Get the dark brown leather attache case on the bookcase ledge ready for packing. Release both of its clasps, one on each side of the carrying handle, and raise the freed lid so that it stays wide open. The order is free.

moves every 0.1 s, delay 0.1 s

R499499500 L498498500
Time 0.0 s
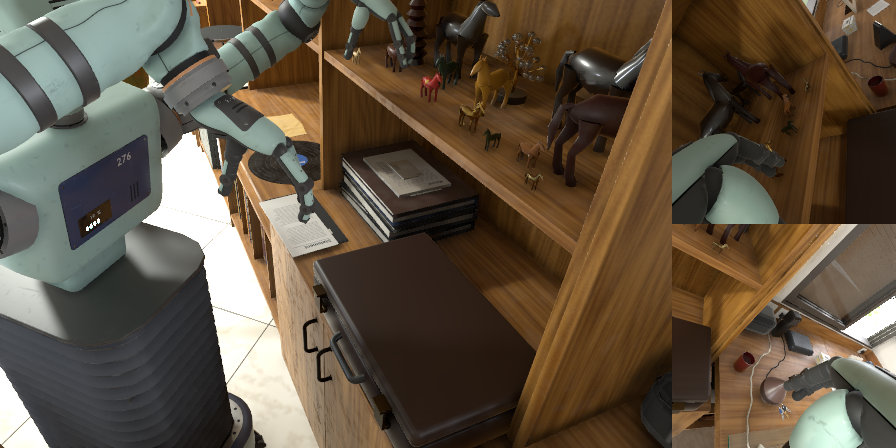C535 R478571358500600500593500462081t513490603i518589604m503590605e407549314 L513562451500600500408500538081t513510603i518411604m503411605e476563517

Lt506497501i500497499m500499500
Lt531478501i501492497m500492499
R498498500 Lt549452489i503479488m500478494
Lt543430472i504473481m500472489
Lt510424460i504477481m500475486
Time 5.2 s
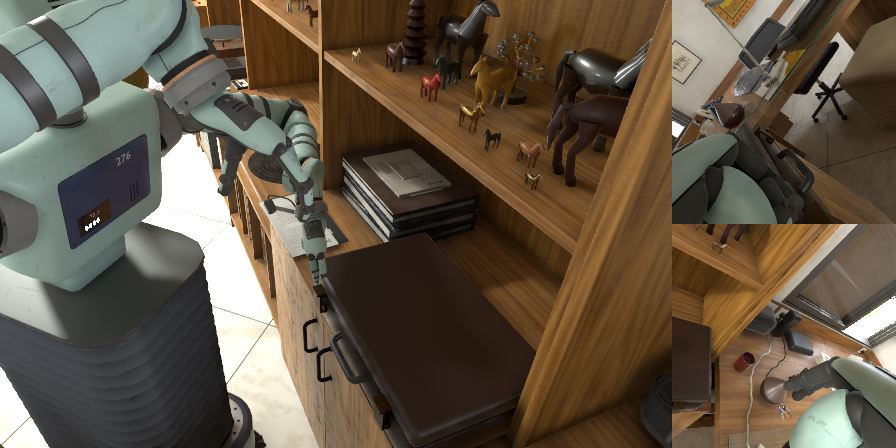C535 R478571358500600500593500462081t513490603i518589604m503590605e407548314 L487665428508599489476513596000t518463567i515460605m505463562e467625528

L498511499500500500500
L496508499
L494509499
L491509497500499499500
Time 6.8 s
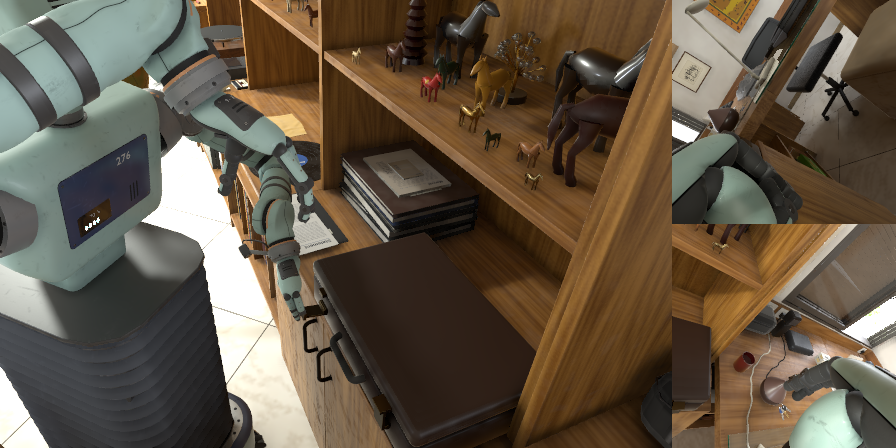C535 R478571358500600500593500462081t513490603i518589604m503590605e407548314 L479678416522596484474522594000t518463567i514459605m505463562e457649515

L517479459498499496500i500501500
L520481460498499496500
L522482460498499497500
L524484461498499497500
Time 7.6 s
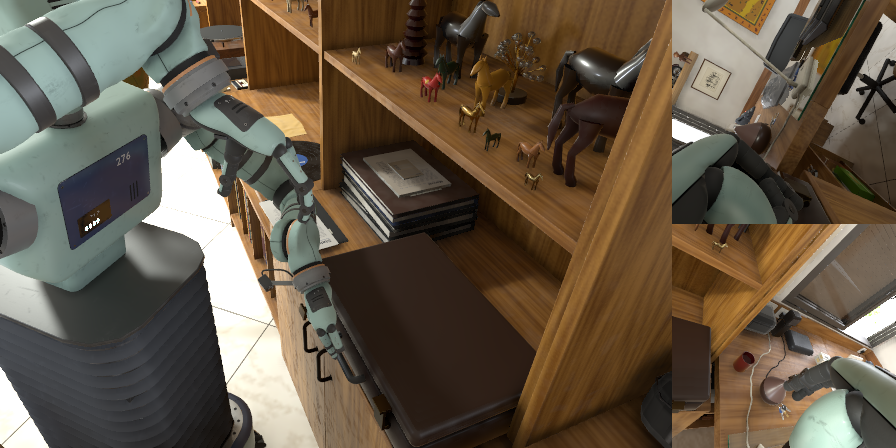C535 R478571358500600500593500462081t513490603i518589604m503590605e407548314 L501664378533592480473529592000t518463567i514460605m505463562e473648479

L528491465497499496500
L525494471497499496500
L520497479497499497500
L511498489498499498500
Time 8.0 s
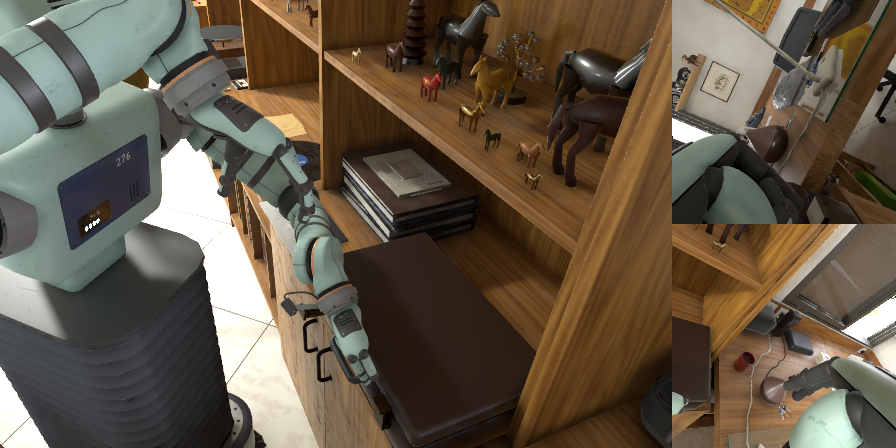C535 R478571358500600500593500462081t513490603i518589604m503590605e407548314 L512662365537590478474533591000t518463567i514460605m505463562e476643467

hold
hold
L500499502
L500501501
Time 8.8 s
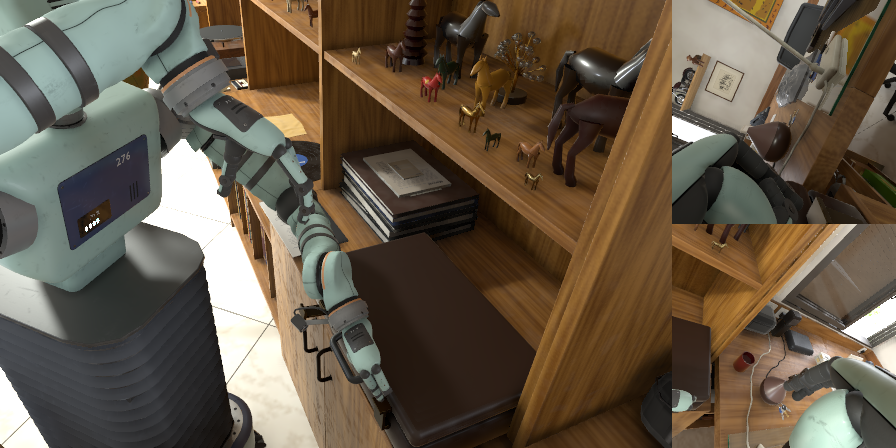C535 R478571358500600500593500462081t513490603i518589604m503590605e407548314 L514668364539589477474535590000t518463567i514460605m505463562e474645467

L496508500
L494509499
L490510496502501497500
L488509494504501493500i500503499
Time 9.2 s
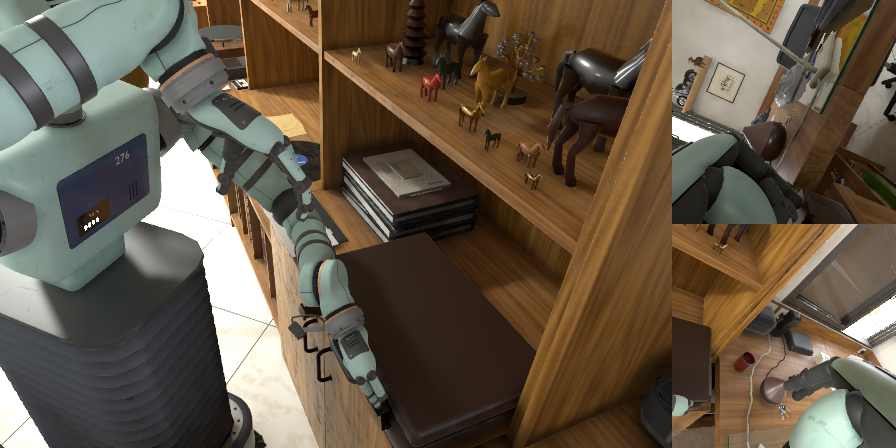C535 R477571358500600500592500462081t513490603i518589604m503590605e407549314 L511671363541588476475536590000t518463567i514458605m505463562e472647466

L487512495506501489500
L487516496507501486500
L489519498507501485500i500501500
L492521499507501485500
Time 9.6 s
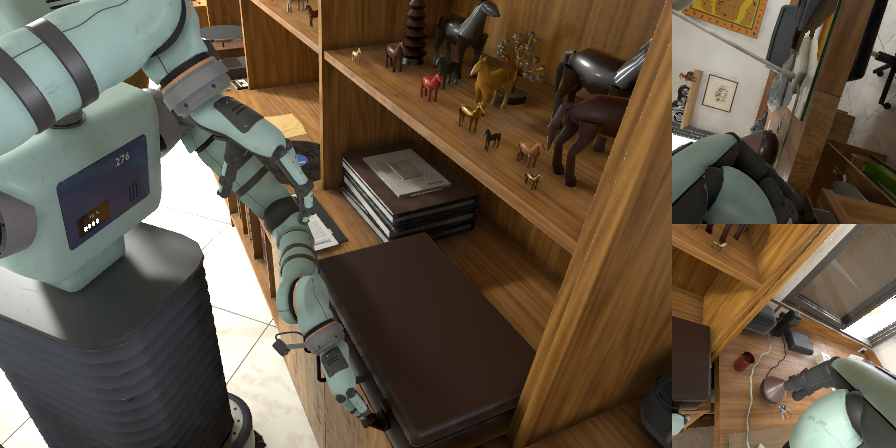C535 R478571358500600500593500462081t513490603i518589604m503590605e407548314 L506676361554582482482532593000t518463567i514460605m505463562e466652463

L496521499507501484500
L498520500507501484500
L496511501505501488500
L495500500504500492500
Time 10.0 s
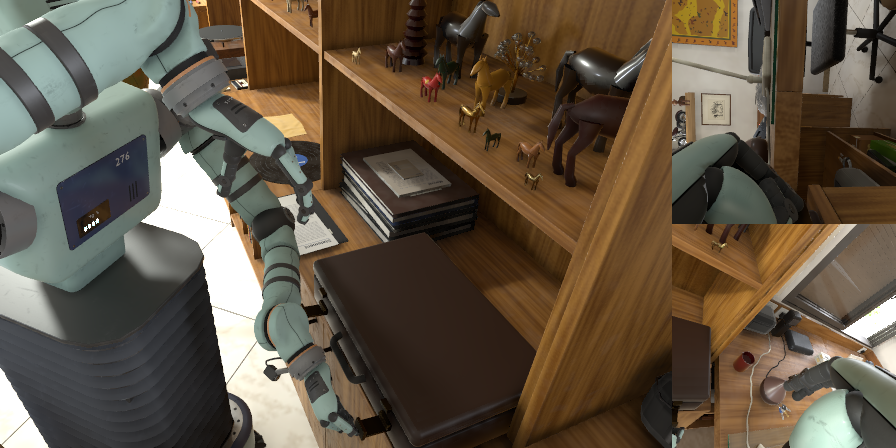C535 R478571357500600500593500462081t513490603i518589604m503590605e407548314 L504684360571569490490525596000t518463567i515461604m505463562e461655460

L493493499504500491500
L492489498505501489500i500499500
L493486498505501489500e502498495
L496484499505501489500e504496495
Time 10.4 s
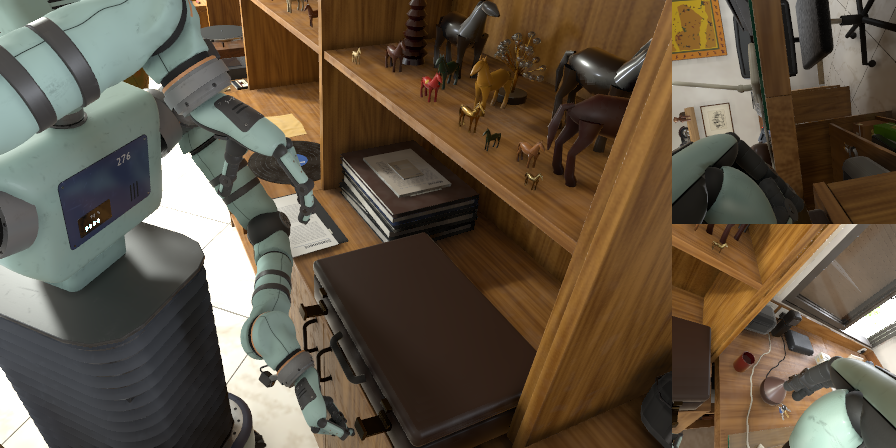C535 R478571358500600500593500462081t513490603i518589604m503590605e407548314 L502681359581559493494519598000t518463567i515462604m505463562e461655458

L499484501505500490500e504497496
L500486501504500493500
L500492501502500496500
hold
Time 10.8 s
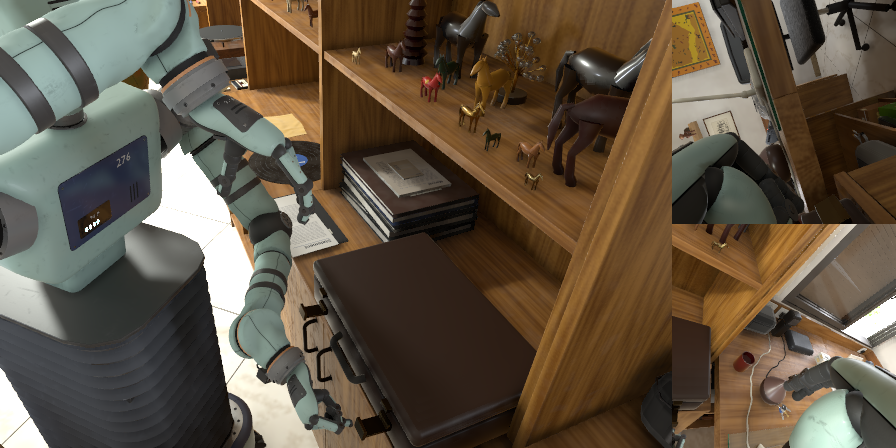C535 R478571358500600500593500462081t513490603i518589604m503590605e407549314 L502675359587549497497513599000t518463568i515462604m505463562e462654457

hold
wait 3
L500499502
hold
hold
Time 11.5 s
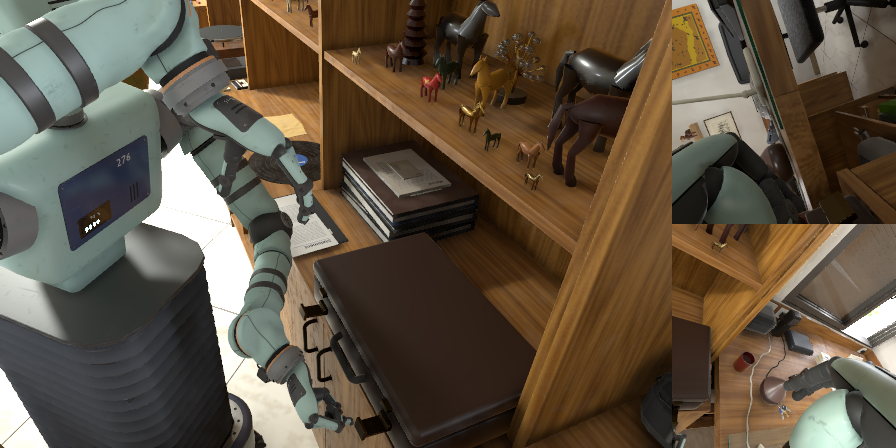C535 R478571358500600500593500462081t513490603i518589604m503590605e407549314 L502675359588548497497513599000t518463568i515462604m505463562e462654457

hold
L511500504
L523502507
L527503510
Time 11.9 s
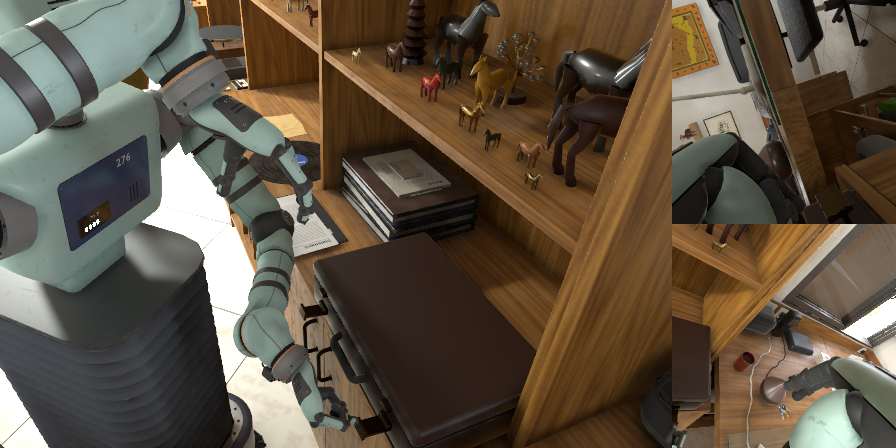C535 R478571358500600500593500462081t513490603i518589604m503590605e407549314 L507676361588548497497512599000t518463568i515462604m505463562e464653459

L524502510
L519501508
L513498506
L507494504
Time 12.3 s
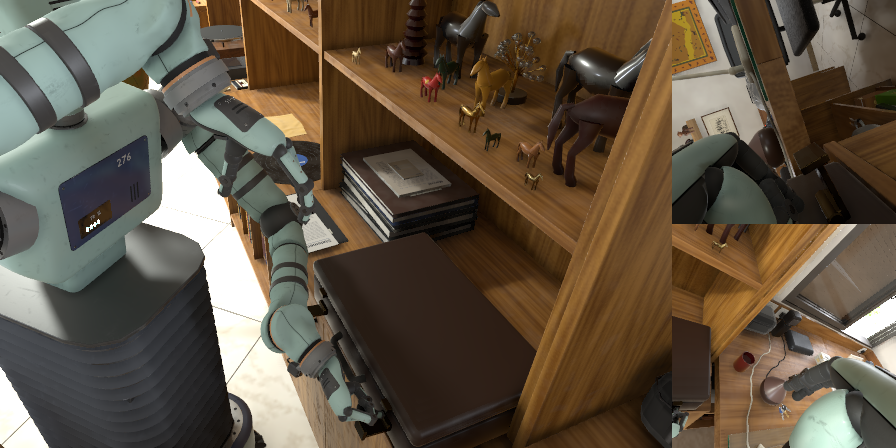C535 R478571358500600500593500462081t513490603i518589604m503590605e407549314 L516677364588548497497512599000t518463568i515462604m505463562e468651461

L501490502
L499488501499499498500
L500485501498498495500i499497501
L500478501497497492500
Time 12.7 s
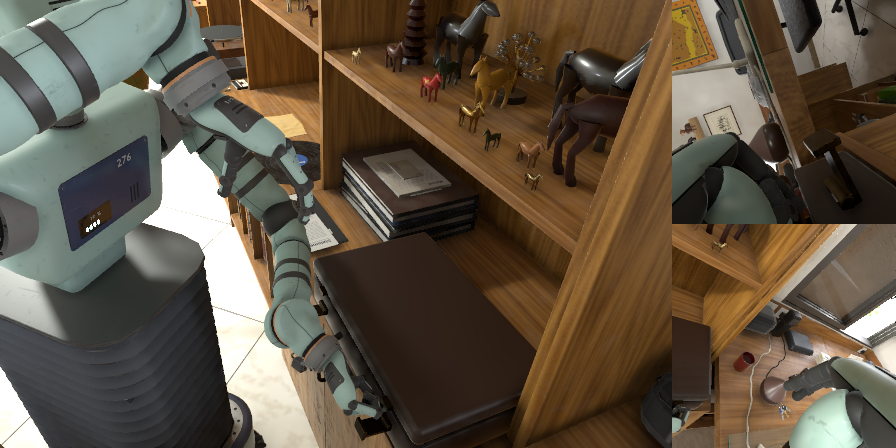C535 R478571358500600500593500462081t513490603i518589604m503590605e407549314 L517672364590543498495514599000t518463568i515462604m505463562e468651462

L501471502496496489500i499495502e500498497
L504464503496495487500i499497501
L507458503495494486500i499497501
L511456504495494485500
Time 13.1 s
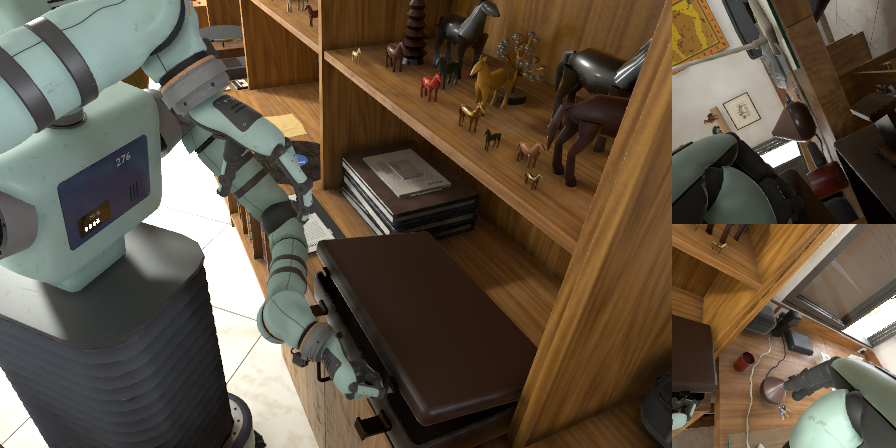C535 R478571358500600500593500462081t513490603i518589604m503590605e407548314 L520655366597525503491522597000t518463567i515461604m505463562e468650461

L513457506496494486500i499497501
L516458508497494487500e511489497
L519460508497494487500i499497501e513486497
L522462509498494488500
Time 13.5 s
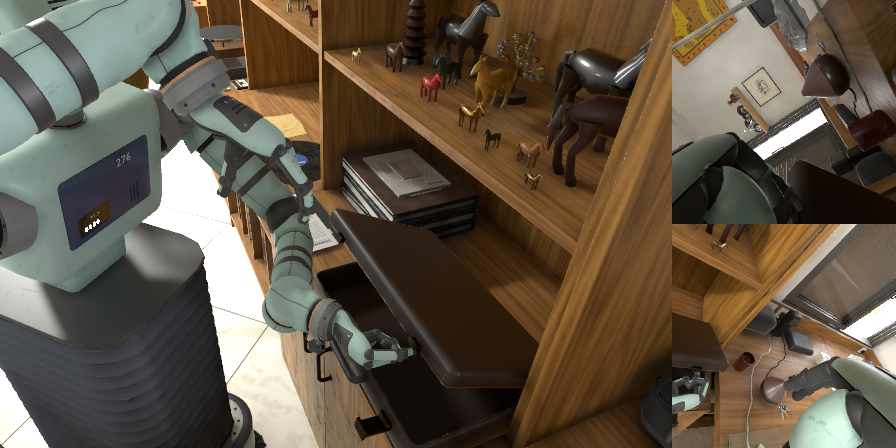C535 R478571358500600500593500462081t513490603i518589604m503590605e407549314 L527637369599505511488528595000t518463567i514460605m505463562e472646459

L525463511498495490500
L527465512498496491500
L529467512499496491500
L532469513500496491500
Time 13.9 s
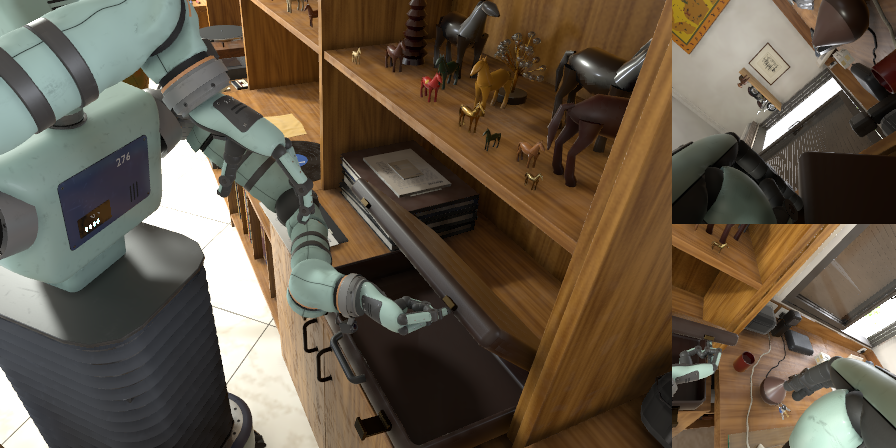C535 R478571358500600500593500462081t513490603i518589604m503590605e407548314 L538624373598493517486531594000t518463567i514459605m505463562e478639460

L533471514501496492500
L535474515501496494500e516478504
L536477516501497495500e515477504
L537480516502498495500i500499500e513478503
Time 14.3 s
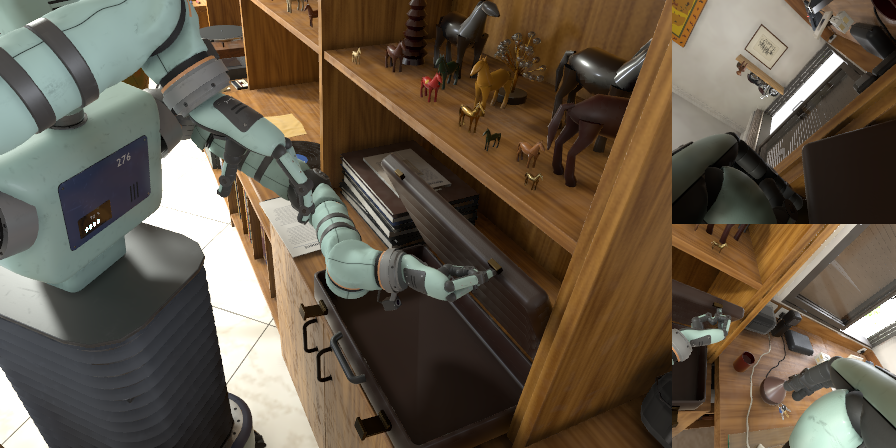C535 R478571358500600500593500462081t513490603i518589604m503590605e407549314 L554612380596483523483531594000t518463567i514459605m505463562e484630462

L539483517503498495500
L540486517504498497500
L539489517504498498500i500501500
L536492516504499498500
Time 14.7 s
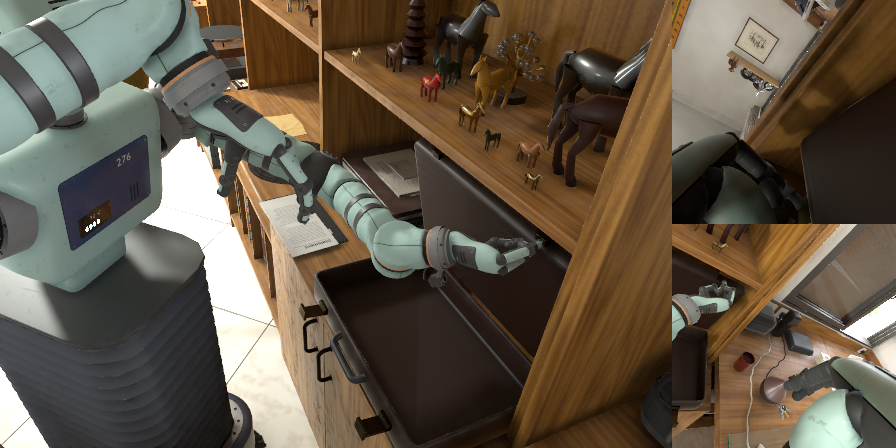C535 R478571358500600500593500462081t513490603i518589604m503590605e407548314 L574606388594476525482526595000t518463567i514458605m505463562e489621463

L531495514504500499500i500502499
L525497512504500500500i500501500
L520498510503500500500
L515498507503500500500i500501500
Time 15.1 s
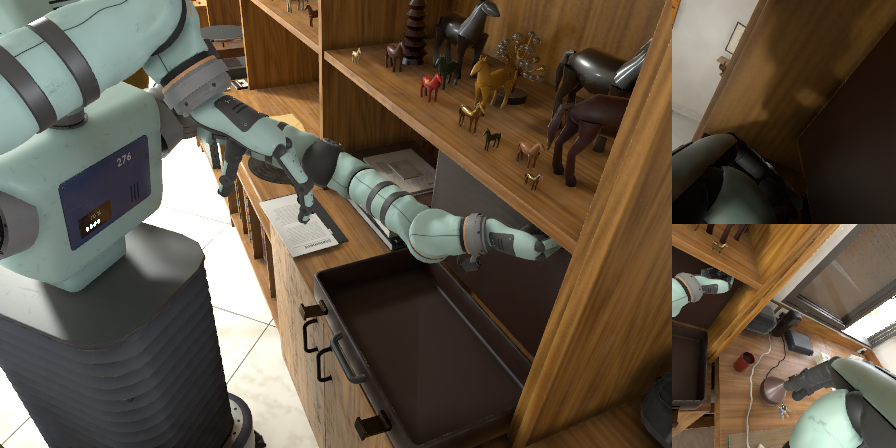C535 R478571358500600500593500462081t513490603i518589604m503590605e407548314 L584605393594474523482522596000t518463567i514459605m505463562e490615461

L509499505i500501500
L496501500
L481501494
L467503489
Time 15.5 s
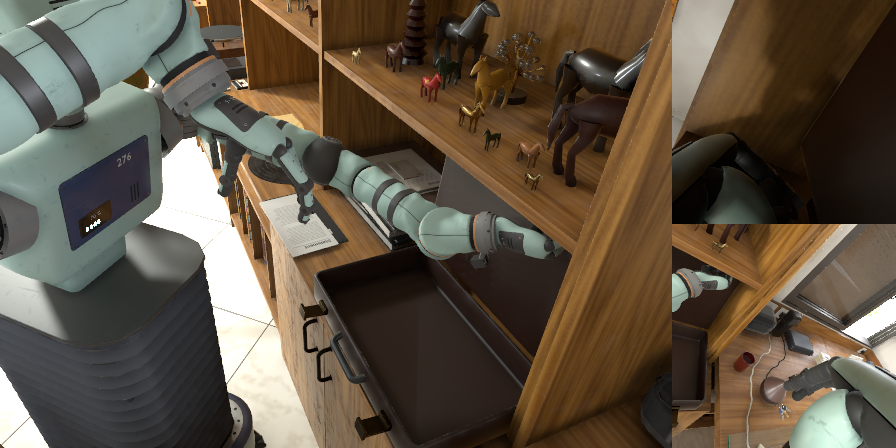C535 R478571358500600500593500462081t513490603i518589604m503590605e407548314 L584606392594474523482520596000t518463567i515460604m505463562e490616462

L458506486e496516507
L456508484e494517504
L457509484
L457511484
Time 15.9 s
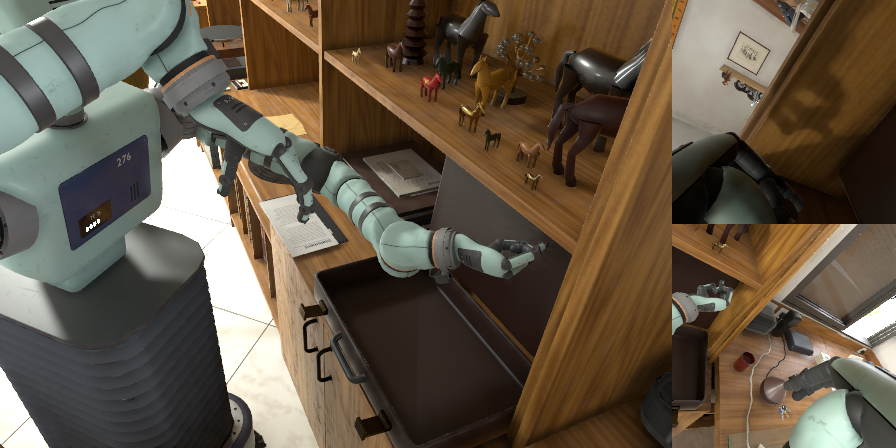C535 R478571358500600500593500462081t513490603i518589604m503590605e407549314 L563611384594474523482520596000t518463567i515460604m505463562e488624464

L458512484
L463512487
L470509490
L482504494
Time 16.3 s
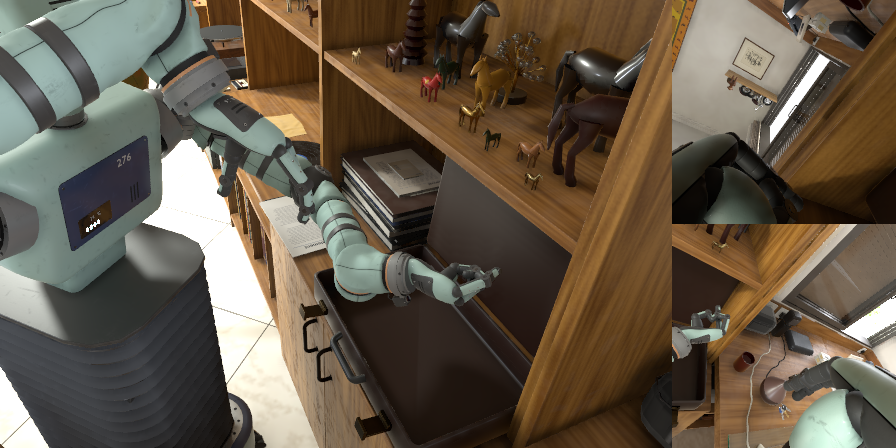C535 R478571358500600500593500462081t513490603i518589604m503590605e407549314 L550616378594474523482520596000t518463567i515460604m505463562e483632462

hold
hold
hold
hold
hold
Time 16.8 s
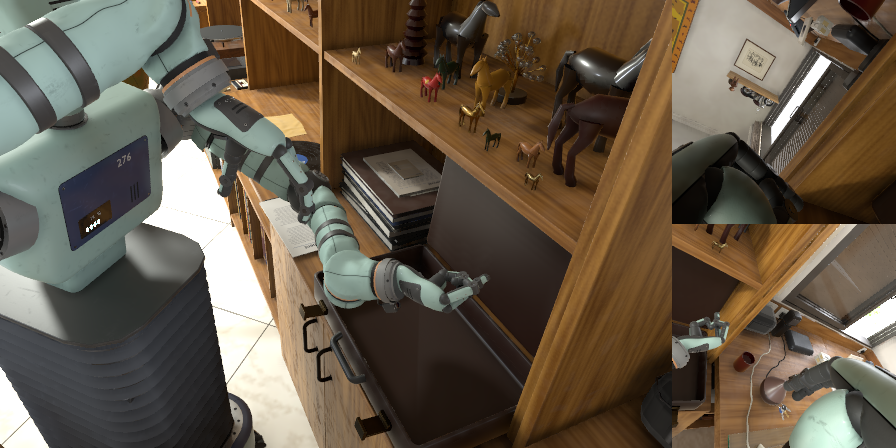C535 R478571358500600500593500462081t513490603i518589604m503590605e407549314 L548617377594474523482520596000t518463567i515460604m505463562e482633461

hold
hold
L499498501
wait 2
Lt500499502i500497501m500500501
Lt499500513i499485504m500499510
Lt497514531i500468503m499488529
Lt496538534i501459500m498469539
Lt496543523i503468498m499452531
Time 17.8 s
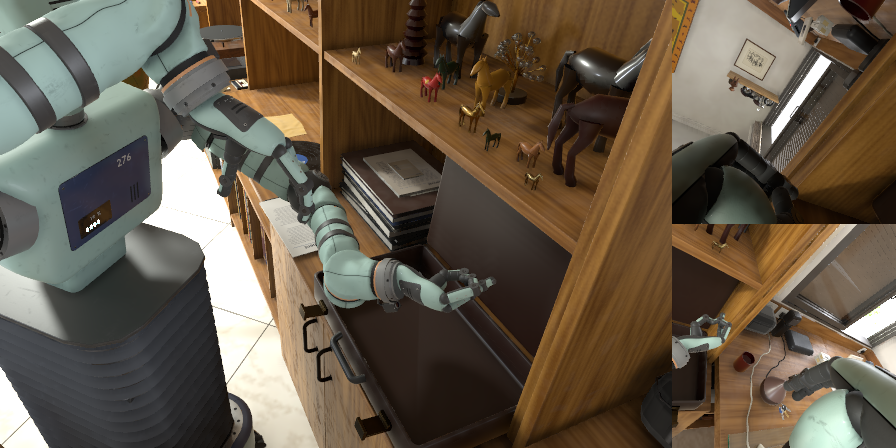C535 R478571358500600500593500462081t513490603i518589604m503590605e407549314 L548617377594474523482520596034t514483602i515427608m504446598e482633461

Lt498534508i504479497m500463515
Lt499518499i503489497m500478502
Lt500508498m500488499
Lm500493500
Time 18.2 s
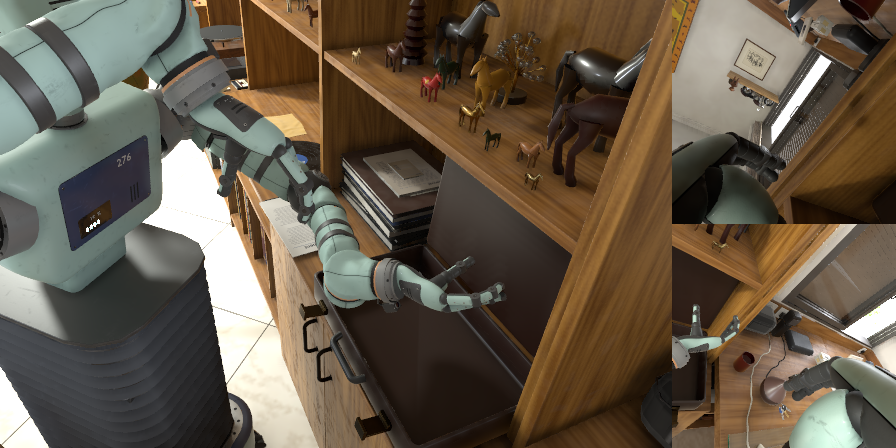C535 R478571358500600500593500462081t513490603i518589604m503590605e407549314 L548617377594474523482520596081t513509604i518414605m503415605e482633461

hold
hold
hold
hold
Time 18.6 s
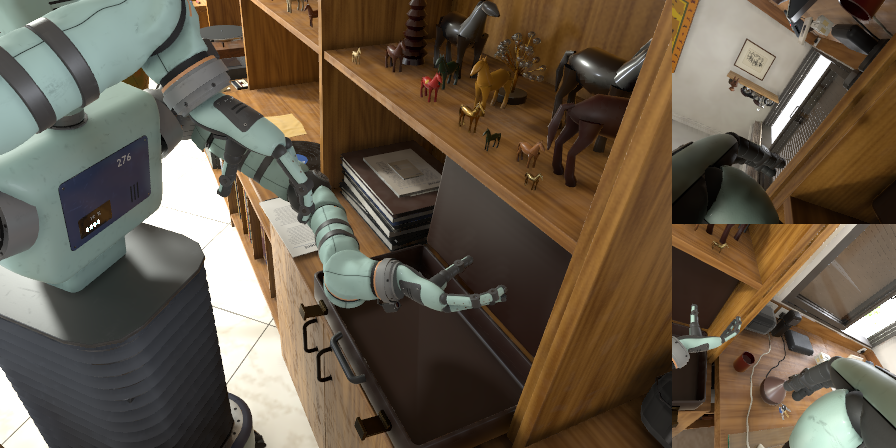C535 R478571358500600500593500462081t513490603i518589604m503590605e407549314 L548617377594474523482520596081t513511603i518413605m504411605e482633461

hold
hold
hold
hold
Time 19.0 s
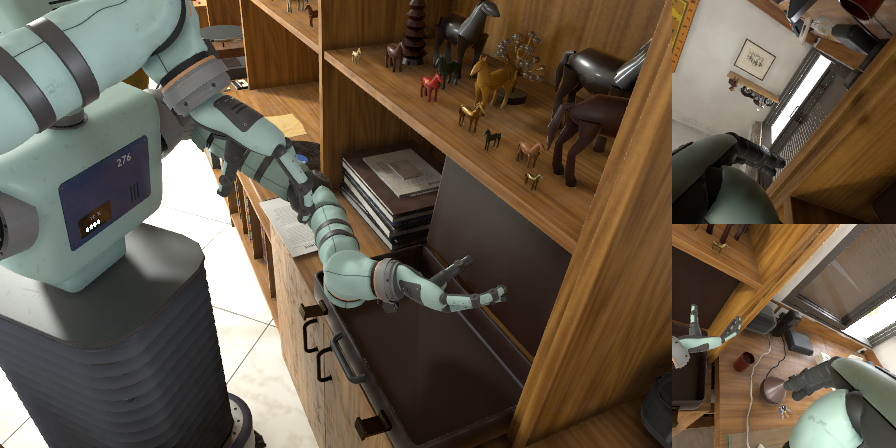C535 R478571358500600500593500462081t513490603i518589604m503590605e407549314 L548617377594474523482520596081t513511603i518413605m504411606e482633461

done
